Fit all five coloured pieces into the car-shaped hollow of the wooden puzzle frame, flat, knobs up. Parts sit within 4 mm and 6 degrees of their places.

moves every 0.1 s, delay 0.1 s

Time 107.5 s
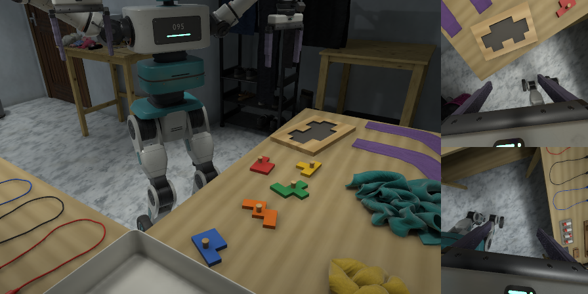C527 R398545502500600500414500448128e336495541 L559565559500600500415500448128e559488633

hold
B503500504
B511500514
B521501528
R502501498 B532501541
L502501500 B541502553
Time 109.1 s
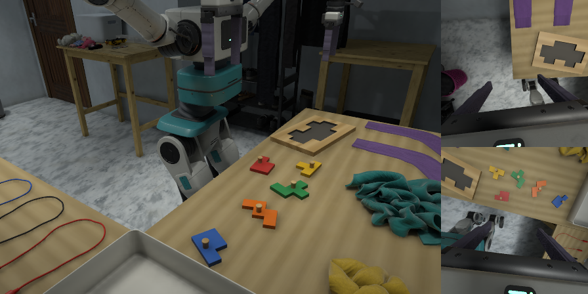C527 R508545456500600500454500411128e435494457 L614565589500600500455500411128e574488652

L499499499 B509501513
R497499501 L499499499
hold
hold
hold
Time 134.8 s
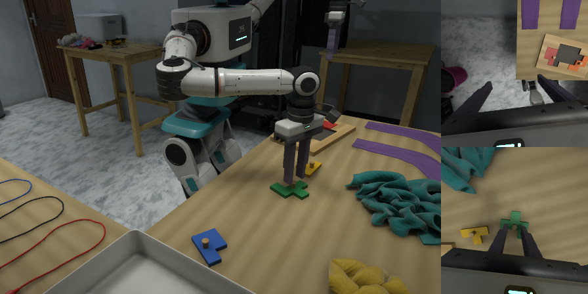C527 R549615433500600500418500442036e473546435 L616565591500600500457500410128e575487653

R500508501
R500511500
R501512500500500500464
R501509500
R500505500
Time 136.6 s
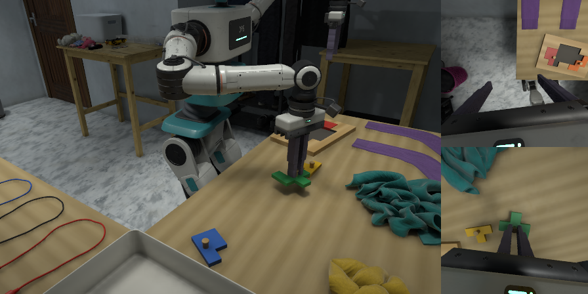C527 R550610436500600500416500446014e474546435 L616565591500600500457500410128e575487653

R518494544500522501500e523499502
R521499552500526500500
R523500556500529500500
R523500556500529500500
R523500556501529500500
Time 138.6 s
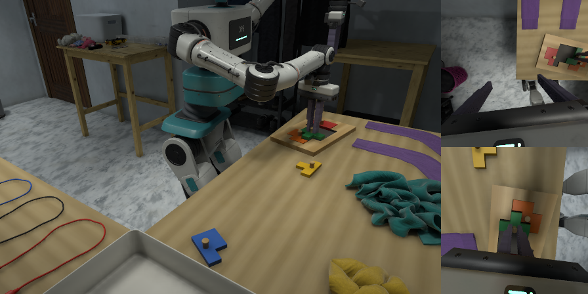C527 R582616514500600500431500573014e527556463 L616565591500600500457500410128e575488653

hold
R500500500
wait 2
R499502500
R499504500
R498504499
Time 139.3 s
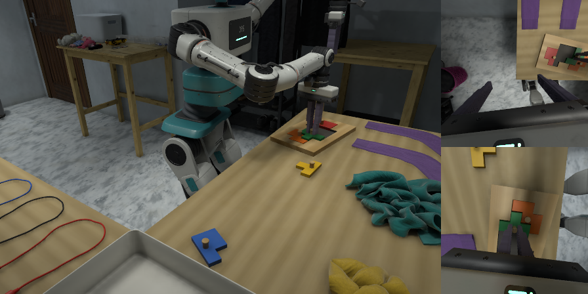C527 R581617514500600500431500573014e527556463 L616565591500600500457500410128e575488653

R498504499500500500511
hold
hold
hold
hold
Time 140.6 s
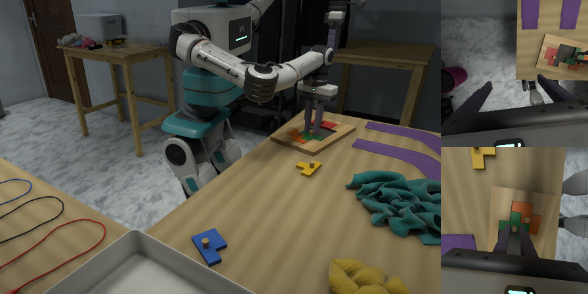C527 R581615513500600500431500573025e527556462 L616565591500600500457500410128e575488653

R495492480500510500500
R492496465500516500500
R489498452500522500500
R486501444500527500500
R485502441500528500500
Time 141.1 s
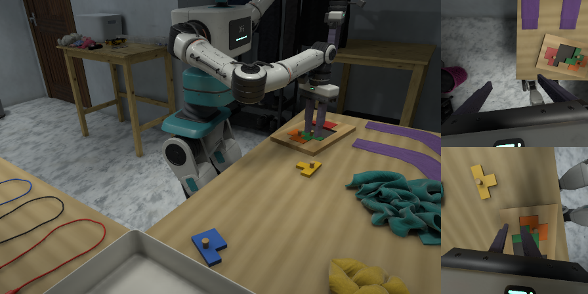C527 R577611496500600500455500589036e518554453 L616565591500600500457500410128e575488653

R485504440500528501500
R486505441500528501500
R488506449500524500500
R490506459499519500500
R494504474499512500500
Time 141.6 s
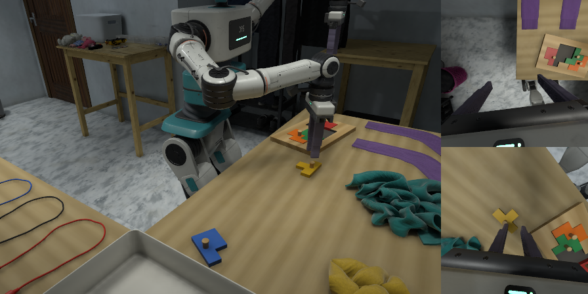C527 R569614465500600501503499600036e499553442 L616565591500600500457500410128e575488653

R497502488500506500500
R499501496
hold
R500501500499500500500
hold
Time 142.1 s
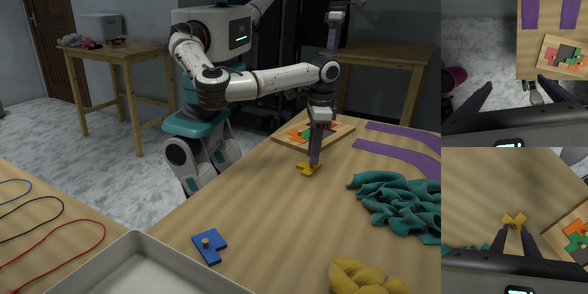C527 R568615460500600500512500599036e496553441 L616565591500600500457500410128e575488653

hold
R500503500
R500507500
R500511500
R500513500500500500464
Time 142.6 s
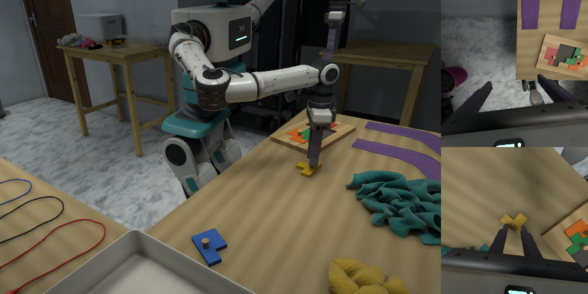C527 R568618460500600500512500599036e496554441 L616565591500600500457500410128e575488653

R500510500
R500505500
hold
hold
R500501501
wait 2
R500496500
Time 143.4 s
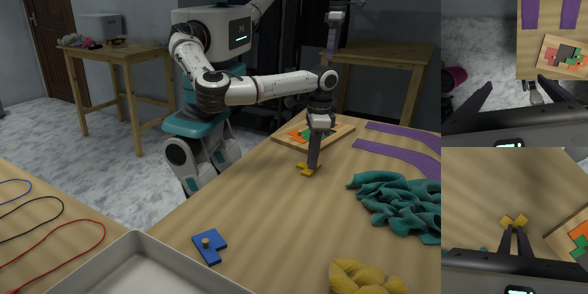C527 R568620460500600500512500599014e495555441 L616565591500600500457500410128e575487653

R500490501
R501478503500498500500
R503471508500495500500
R508475521500489500500
R511485535500481500500
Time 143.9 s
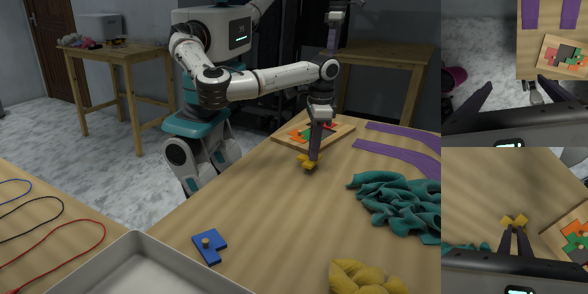C527 R568612462500600500508500600014e497552441 L616565591500600500457500410128e575488653

R516493548500473500500
R519498556500469500500
R520500561500467500500
R520500561501466500500
R520500561501466500500
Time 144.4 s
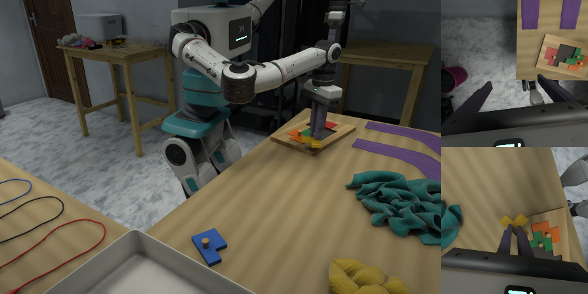C527 R578608492500600500453500588014e518552453 L616565591500600500457500410128e575487653

R520500562501466500500
R520500561500466499500
R520500559500467499500
R517501552501471499500
R513503541501477500500
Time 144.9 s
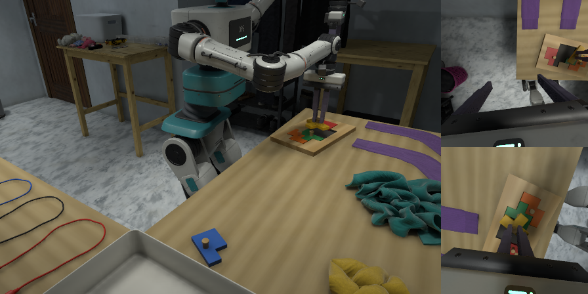C527 R588608521499600500412500548014e535550470 L616565591500600500457500410128e575487653

R509506525501486499500
R504510513500493499500
R501512505
R500513501
R500511499501500500500
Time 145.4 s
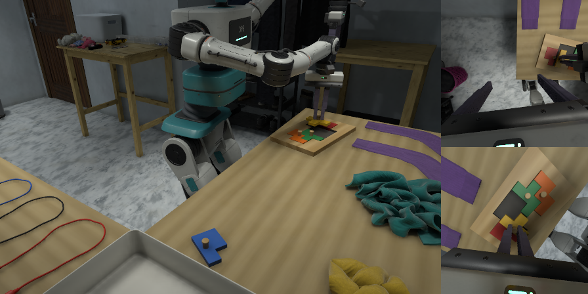C527 R592612534500600500403500525014e540551481 L616565591500600500457500410128e575487653

R500509499
R500506500
R500503500
R500501500
hold
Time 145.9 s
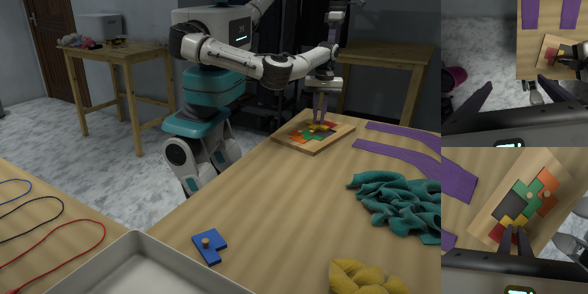C527 R592616534500600501403500525014e540553480 L616565591500600500457500410128e575488653

hold
hold
R500502500
R500504500
R500505501
R500504501500500500511
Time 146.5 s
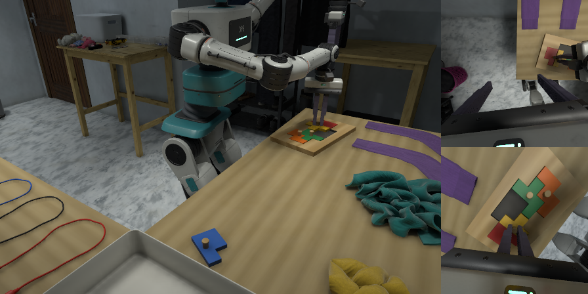C527 R592618534500600501403500525014e540554481 L616565591500600500457500410128e575488653

hold
hold
hold
hold
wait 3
R500498500
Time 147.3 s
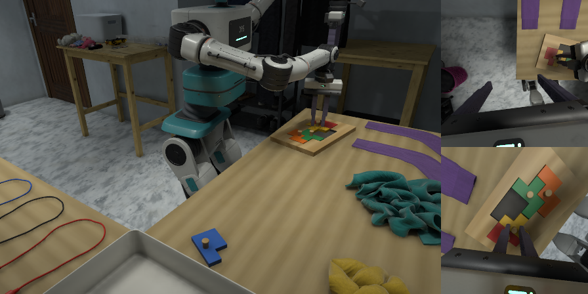C527 R592618534500600501403500525025e540554481 L616565591500600500457500410128e575488653

R500494500
R500488500
R499483498500500500511
R495486492
R489492483
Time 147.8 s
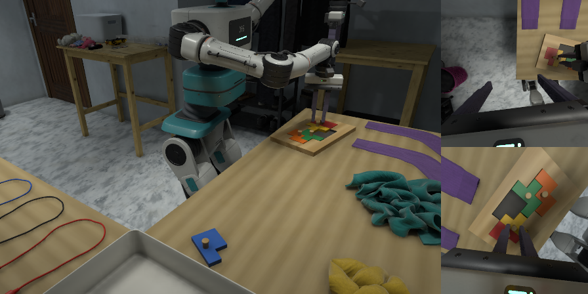C527 R592613534500600501403500525027e540552480 L616565591500600500457500410128e575488653

R481496471500501500500
R474498460500502500500
R469500453500503501500
R468501450500503501500
R468501449500502501500
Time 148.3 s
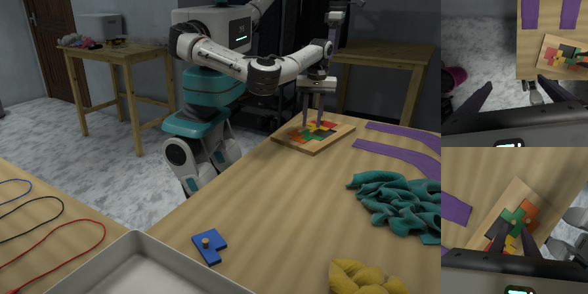C527 R577611511501600501404500529036e524552458 L616565591500600500457500410128e575488653

R467500449499502501500
R467500449499503501500
R467500449500503501500
R467500449500502501500
R467500449500502501500
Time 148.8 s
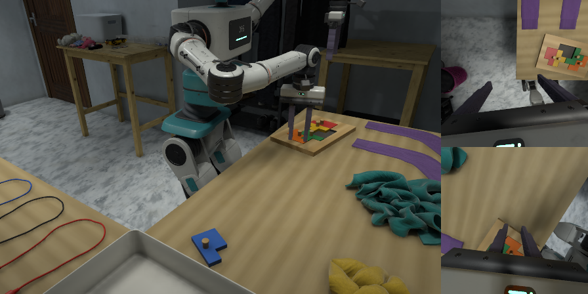C527 R559611483500600500406500533036e497550441 L616565591500600500457500410128e575488653

R467500449500503501500
R467500449
R467500449499502500500
R467500450499503500500
R467501450
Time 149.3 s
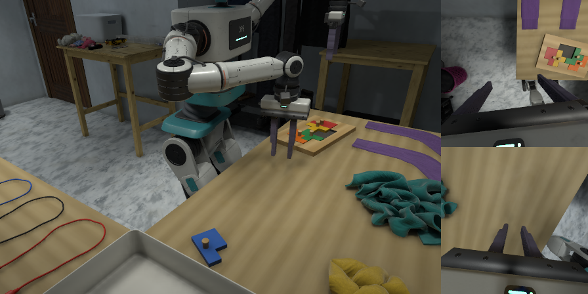C527 R543611458501600500407500537036e474546435 L616565591500600500457500410128e575488653

R468500449500503501500
R468500448
R467500449499503500500
R467500449499503500500
R467500449
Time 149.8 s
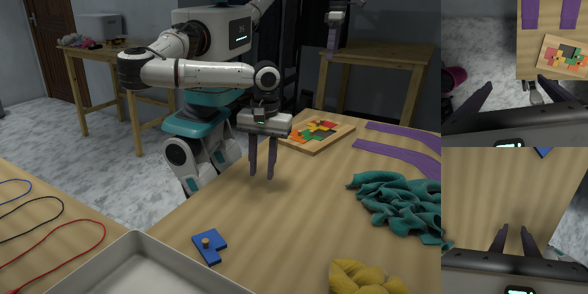C527 R525611430500600500409500542036e451540437 L616565591500600500457500410128e575488653

R468500449500502500500
R467500449499503500500
R467501449499503500500
R467501449499503501500
R468503450
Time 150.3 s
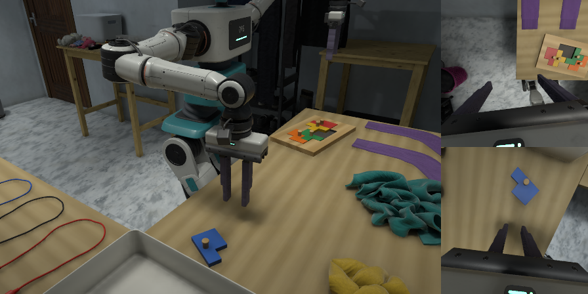C527 R507611403501600500411500546036e442536440 L616565591500600500457500410128e575488653

R469505452499502500500
R473507457499502500500
R478506465499502500500
R487504479
R494502490
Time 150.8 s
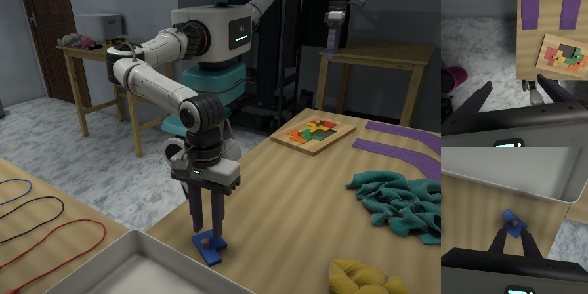C527 R492614380501600500413500549036e445538439 L616565591500600500457500410128e575488653

R499501496
hold
hold
hold
R500504500
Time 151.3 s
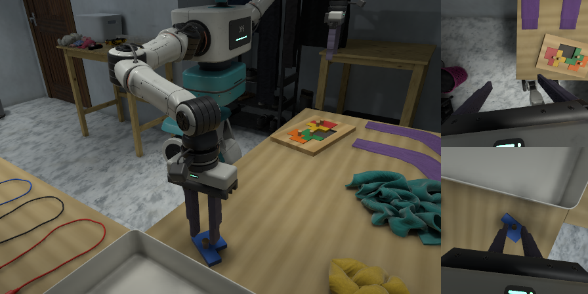C527 R491614378500600500413501549036e446539439 L616565591500600500457500410128e575488653

R500508500
R501512500
R501513500500500500464
R501509500
R500505500
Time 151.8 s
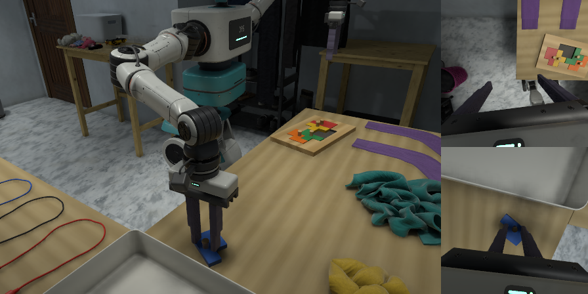C527 R491620378500600500413500549036e447540438 L616565591500600500457500410128e575488653

hold
hold
hold
hold
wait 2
R500495500
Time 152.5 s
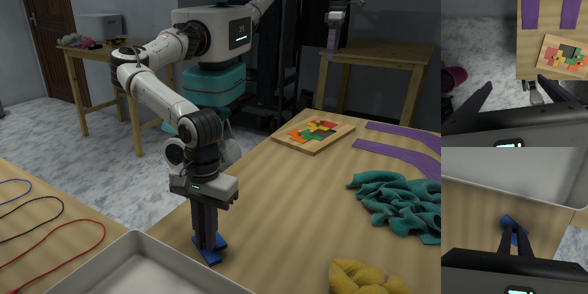C527 R491620378500600500413500549014e447540438 L616565591500600500457500410128e575488653

R500489500
R501479503
R505471507501498500500
R514475518501493500500
R522485529500489501500
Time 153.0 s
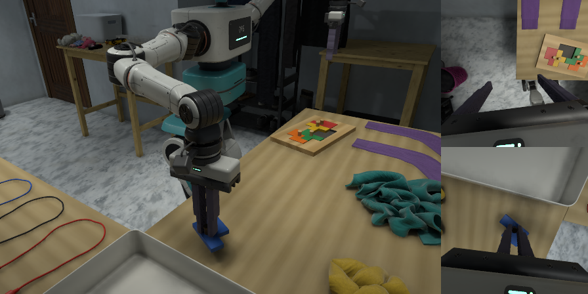C527 R493610381501600500412501547014e446538439 L616565591500600500457500410128e575487653

R530493540500485500500
R536498548501482500500
R538501551501481500500
R539501551501481500500
R538500552501481500500
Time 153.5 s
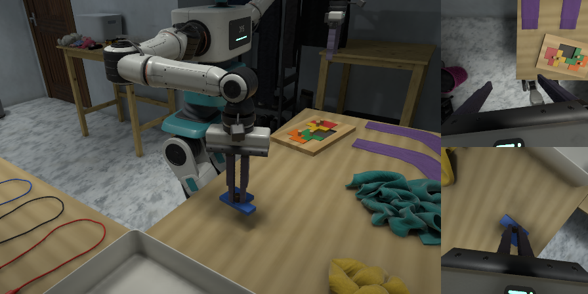C527 R513608407500600499401500514014e445538439 L616565591500600500457500410128e575487653

R538500552501481500500e518505494
R539500551501480499500e524503492
R539500551501480500500e530505493
R539500551501481500500e534510494
R538500551501481500500
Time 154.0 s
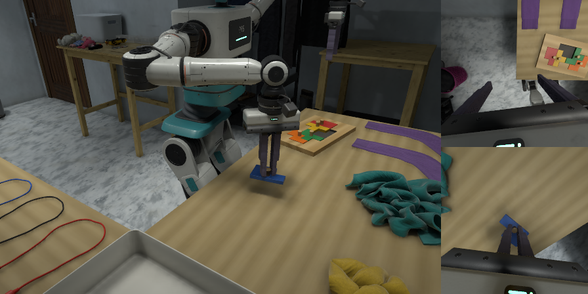C527 R532608432500600499402499481014e455540436 L616565591500600500457500410128e575488653

R538501551501481500500
R539500551500481499500
R539500552500481499500
R539500551501481500500
R538500551501481500500
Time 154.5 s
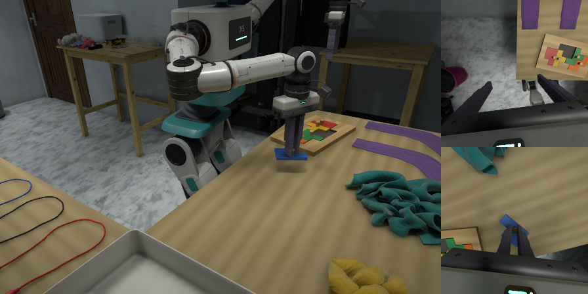C527 R556608463500600500417500444014e486547437 L616565591500600500457500410128e575487653

R538500551501481499500e552504516
R538500551500481499500e553502521
R539499551500481499500e553501526
R539500551500481499500
R539500551500481499500
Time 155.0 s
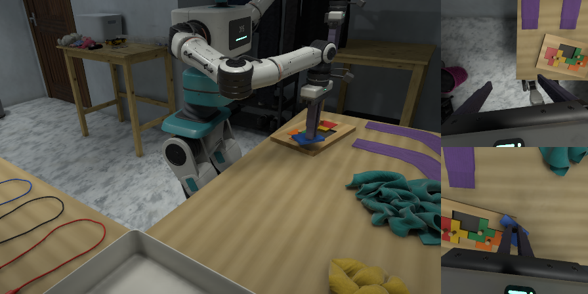C527 R577608491500600500443500418014e515549449 L616565591500600500457500410128e575488653

R538500551501481500500
R537500549501481500500
R532502543500484499500
R526503534500487498500
R517506521501492499500
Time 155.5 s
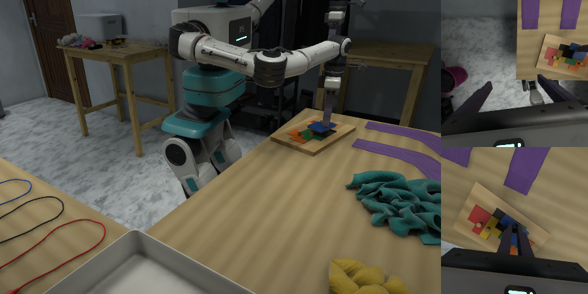C527 R595609516499600500471500404014e535547470 L616565591500600500457500410128e575488653

R508510510501496499500
R503513504
R501513501
R500511500
R500508499
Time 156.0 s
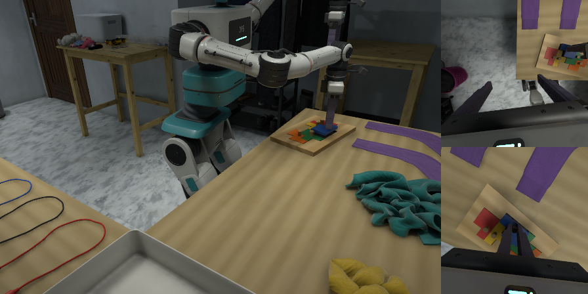C527 R597614518500600501475501403014e537549473 L616565591500600500457500410128e575488653

R500506500
R500504500
hold
hold
hold
R500502500
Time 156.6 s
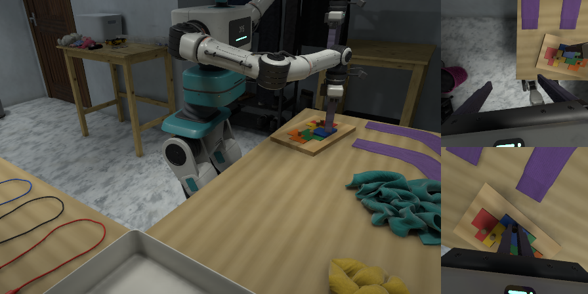C527 R597617518500600501475501403014e537551473 L616565591500600500457500410128e575488653

R500504499
R500504499
R499504500500500500511
hold
R500501500
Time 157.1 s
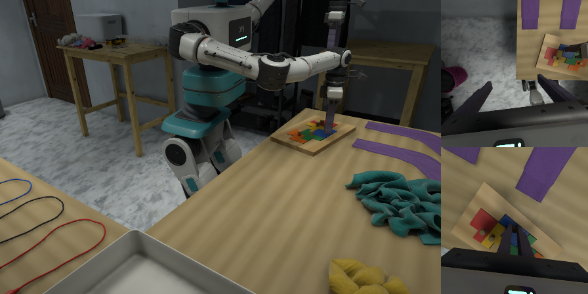C527 R597618518500600501475501403014e536552473 L616565591500600500457500410128e575488653

hold
hold
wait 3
R500496500
R500491500
R500481500
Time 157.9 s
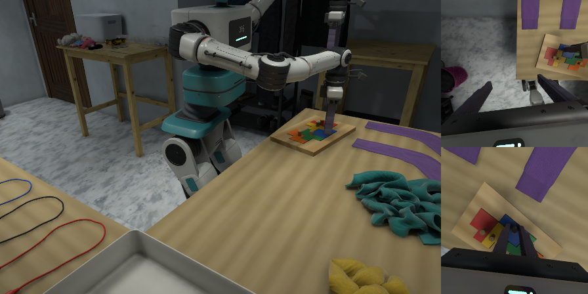C527 R597617518500600501475501403025e536551473 L616565591500600500457500410128e575488653

R498471500500500500535
R493462499
R487460499
R481462499499500501500
R479466499
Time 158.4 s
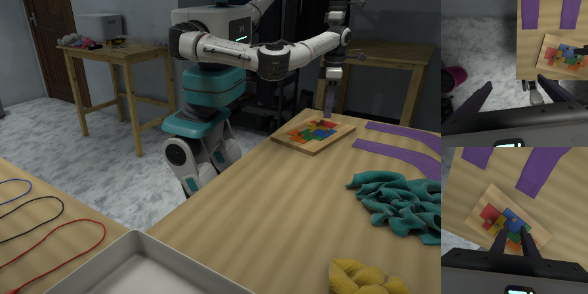C527 R592598518500600500475500403055e535542469 L616565591500600500457500410128e575488653

R484477499e494483490
R491488499e496485493
R496496500
R499499500
R500500500500500500500
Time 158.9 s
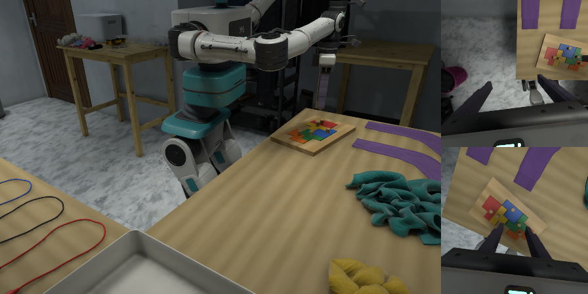C527 R587591518500600500475500403060e534537466 L616565591500600500457500410128e575488653

hold
hold
hold
hold
hold
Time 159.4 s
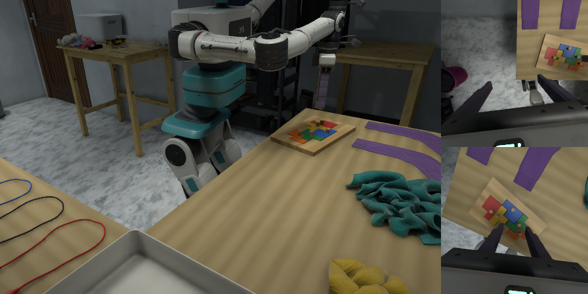C527 R587591518500600500475500403060e534537466 L616565591500600500457500410128e575488653

hold
hold
hold
hold
hold
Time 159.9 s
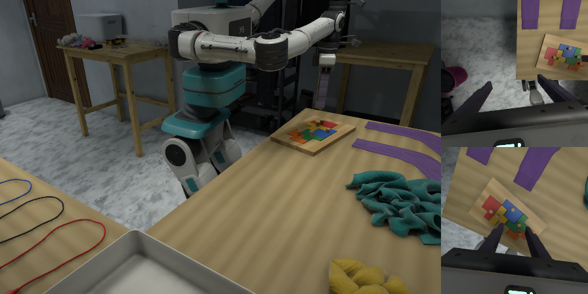C527 R587591518500600500475500403060e534537466 L616565591500600500457500410128e575488653

done
